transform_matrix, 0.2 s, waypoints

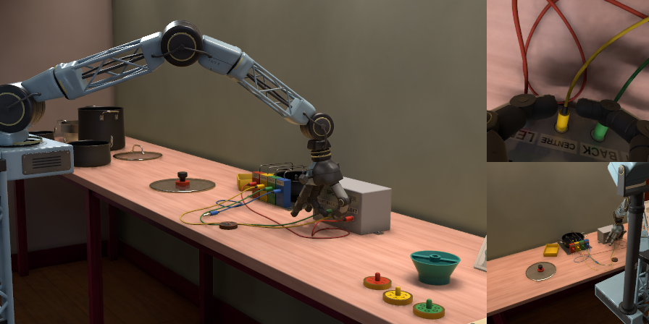R 814 -502 45, 11 -12 -99, -1 99 -12, 19, tips 0 -24 159, 30 123 159, 0 19 159, -30 121 160. Camera -662 -1928 559, 62 77 -17, 78 -62 0
matrix: -0.993 -0.014 0.114 0.814 -0.028 0.992 -0.119 -0.502 -0.112 -0.122 -0.986 0.045; gripper: 0.019; thumb: 0.000 -0.024 0.159; index: 0.030 0.123 0.159; middle: 0.000 0.019 0.159; ring: -0.030 0.121 0.160

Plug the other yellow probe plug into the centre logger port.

matrix: -0.994 -0.002 0.109 0.791 -0.016 0.992 -0.125 -0.495 -0.108 -0.126 -0.986 0.077; gripper: 0.030; thumb: 0.000 -0.025 0.158; index: 0.030 0.125 0.156; middle: 0.000 0.027 0.160; ring: -0.030 0.124 0.158
